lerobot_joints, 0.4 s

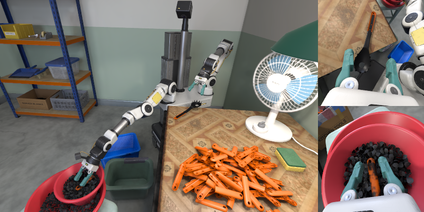R joints 63 98 37 9 -43 22 -174, 423 -811 512, 40 -69 -60, -87 -50 0, 32. L joints 94 28 146 131 -7 32 167, 289 -103 801, 26 -61 -75, -92 -39 0, 72. Torso joints 302. Camera 1040 -693 1215, -79 36 -49, 41 91 2
{"right_j1.pos": 62.9, "right_j2.pos": 98.4, "right_j3.pos": 36.6, "right_j4.pos": 8.5, "right_j5.pos": -43.2, "right_j6.pos": 21.8, "right_j7.pos": -173.7, "right_grip.pos": 45, "left_j1.pos": 93.6, "left_j2.pos": 27.5, "left_j3.pos": 145.5, "left_j4.pos": 130.7, "left_j5.pos": -6.8, "left_j6.pos": 31.8, "left_j7.pos": 166.6, "left_grip.pos": 99, "t1.pos": 301.8}

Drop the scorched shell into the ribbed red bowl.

{"right_j1.pos": 65.3, "right_j2.pos": 92.0, "right_j3.pos": 29.6, "right_j4.pos": 19.9, "right_j5.pos": -44.8, "right_j6.pos": 18.2, "right_j7.pos": -164.6, "right_grip.pos": 45, "left_j1.pos": 93.7, "left_j2.pos": 27.6, "left_j3.pos": 145.7, "left_j4.pos": 130.5, "left_j5.pos": -6.8, "left_j6.pos": 32.1, "left_j7.pos": 166.7, "left_grip.pos": 100, "t1.pos": 300.2}
